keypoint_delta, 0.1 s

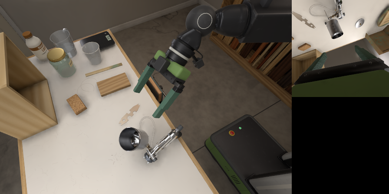R -13 418 246, -55 69 -47, 50 -18 -85, 110. Camera 1656, -4 85 53, 100 4 0

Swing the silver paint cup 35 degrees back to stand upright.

R478491529469462495491502504
